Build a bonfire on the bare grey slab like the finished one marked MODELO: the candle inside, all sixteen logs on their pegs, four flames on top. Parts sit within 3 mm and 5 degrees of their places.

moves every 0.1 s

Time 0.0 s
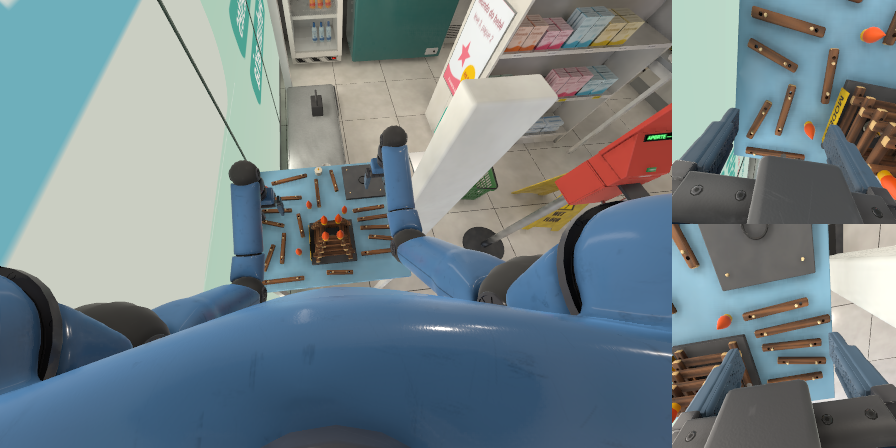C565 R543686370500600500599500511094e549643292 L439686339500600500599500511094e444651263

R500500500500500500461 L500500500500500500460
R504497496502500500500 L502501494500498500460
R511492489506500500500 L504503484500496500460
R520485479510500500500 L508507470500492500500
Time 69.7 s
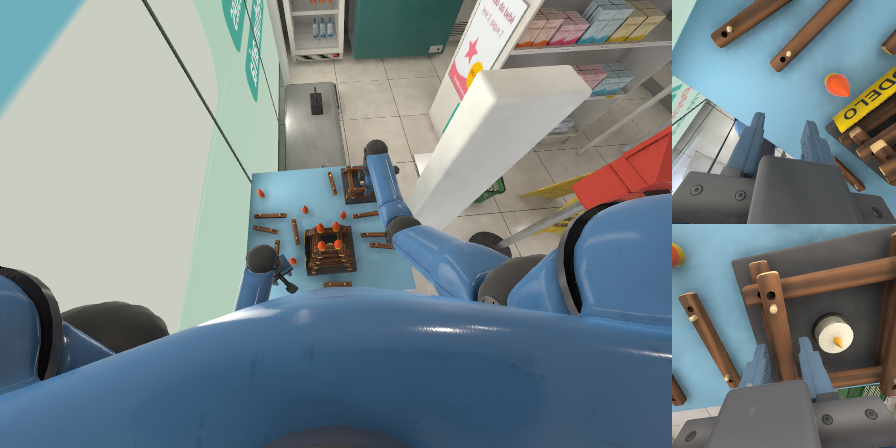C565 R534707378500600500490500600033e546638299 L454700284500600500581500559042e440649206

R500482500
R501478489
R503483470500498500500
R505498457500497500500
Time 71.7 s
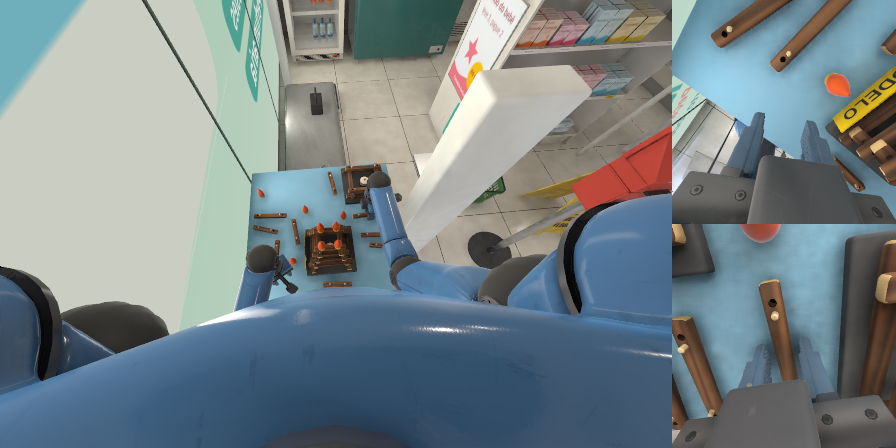C565 R537718354500600500484500599033e549650276 L454700284500600500581500559042e440649206

hold
hold
hold
R500498501500501500500
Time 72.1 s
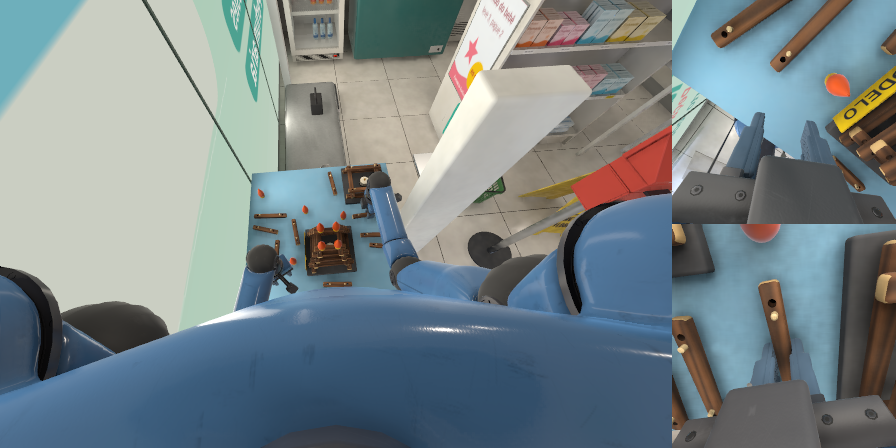C565 R537718354500600500484500599017e549650276 L454700284500600500581500559042e440649206

R500491504500504500500
R501481508500509500500
R502469513500516500500
R502462518500523500500
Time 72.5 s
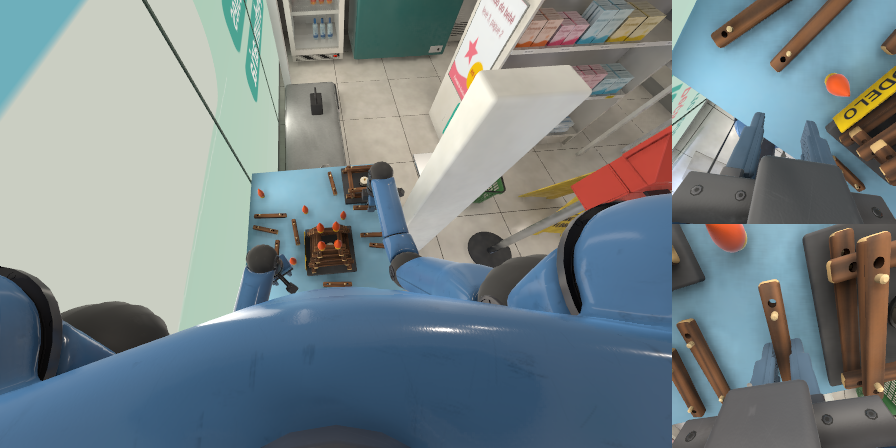C565 R537707359500600501504499600017e549649278 L454700284500600500581500559042e440649206

R502465522499527500500
R502474523499528500500
R502482523500528500500
R502489523500528500500
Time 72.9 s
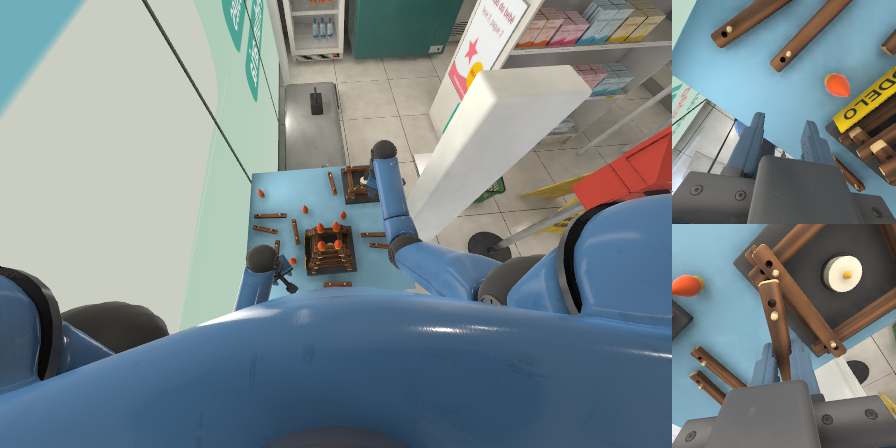C565 R538697369500600500546500589017e548645289 L454700284500600500581500559042e440649206

R502495523500528500500
R502498523500528500500
R502499523501528500500
R502499524501528500500
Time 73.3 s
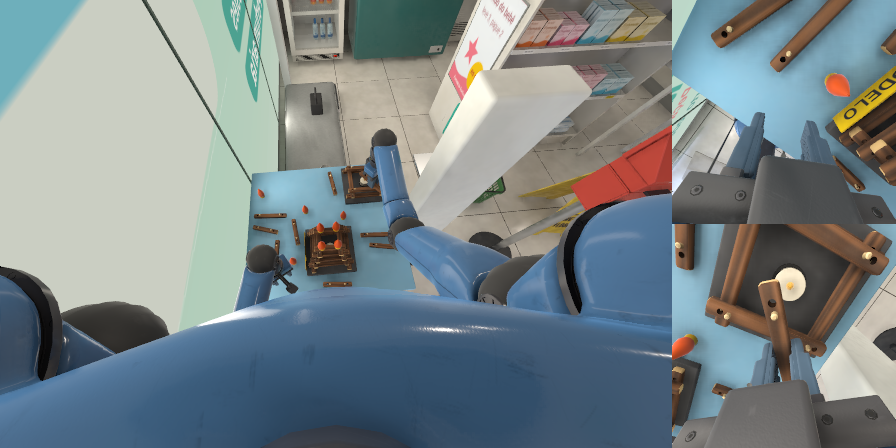C565 R539696379500600500579500561017e548639299 L454700284500600500581500559042e440649206

R502500523500528500500
R502500523500528500500
R502501522501526500500
R502503519501523500500
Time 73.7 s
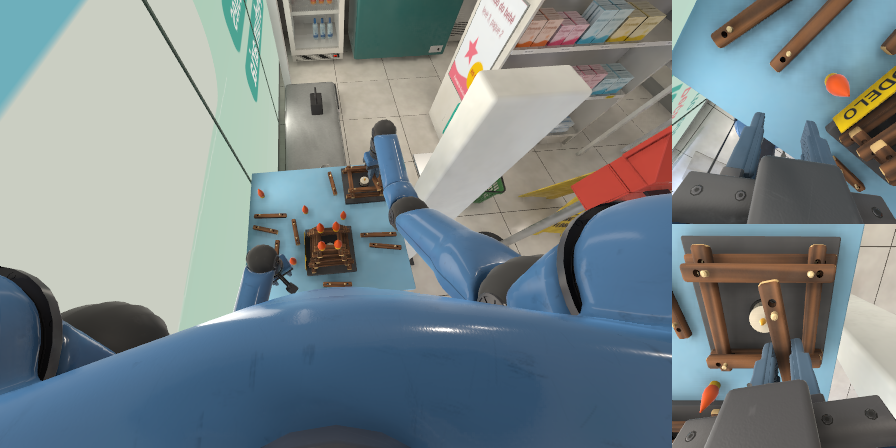C565 R540697389500600500597500524017e547631309 L454700284500600500581500559042e440649206

R502503514500517500500
R501502509500511500500
R500500504501506500500
R500499501
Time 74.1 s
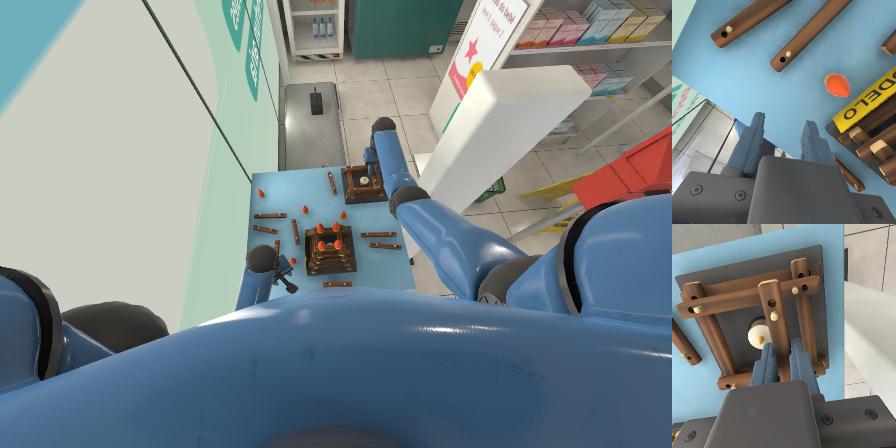C565 R540698393500600500600500509017e547626314 L454700284500600500581500559042e440649206

hold
hold
R507501501
R513503502
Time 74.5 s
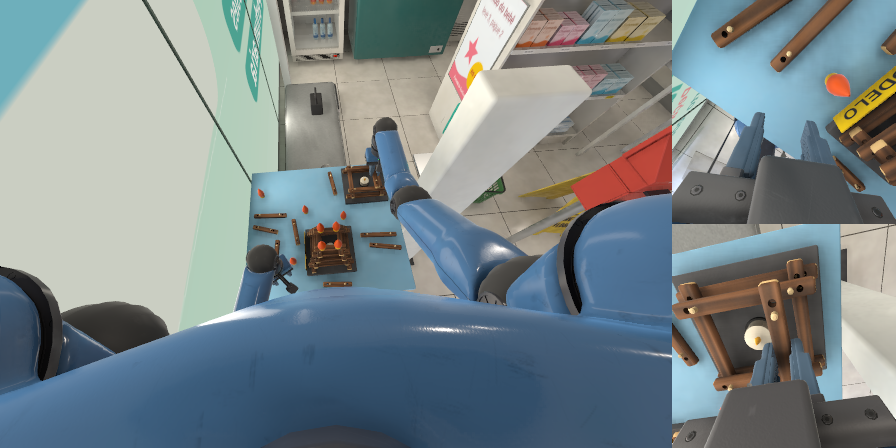C565 R543698393500600500600500509017e548626314 L454700284500600500581500559042e440649206

R513504502
R509504501
R505504500
R501504500
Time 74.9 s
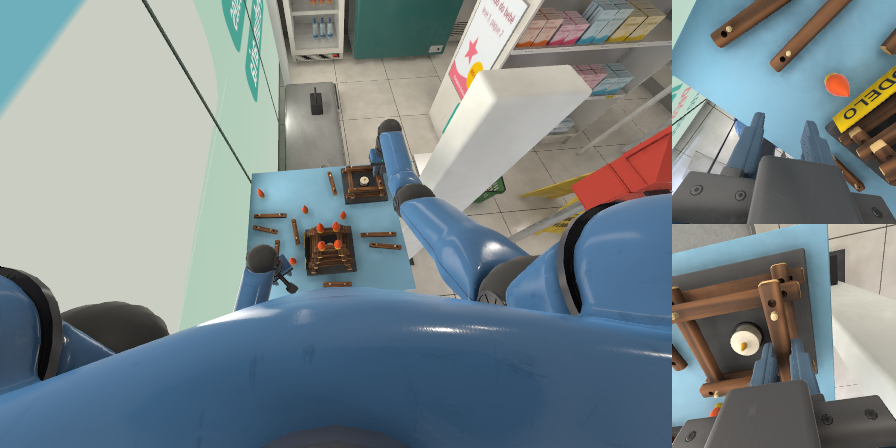C565 R546700394500600500600500509017e550625315 L454700284500600500581500559042e440649206

R500504500
R500505500
R500506500
R500505500
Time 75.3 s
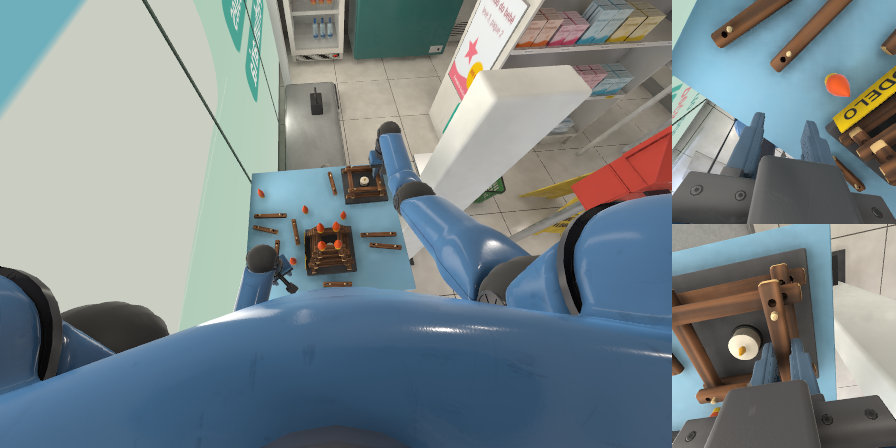C565 R546703394500600500600500509017e550624316 L454700284500600500581500559042e440649206

hold
hold
hold
R500502499500500500516
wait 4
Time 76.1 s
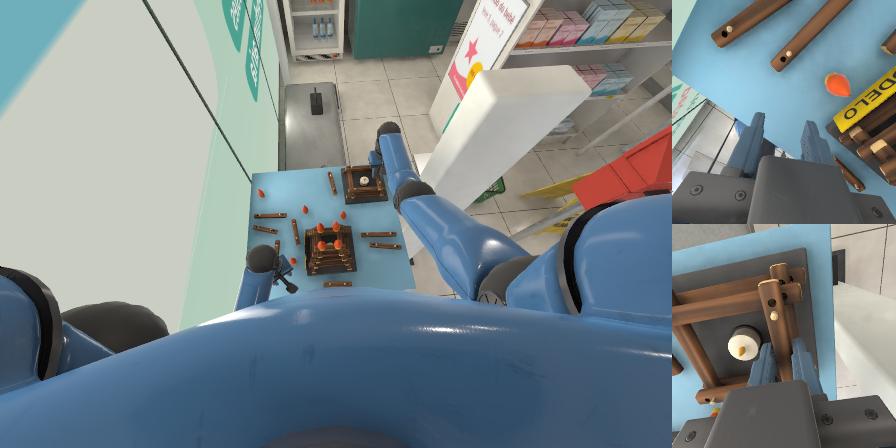C565 R546703394500600500600500509028e550624316 L454700284500600500581500559042e440649206

R500500500
R500494498500498500500
R500485492500494500500
R500480483500488500500
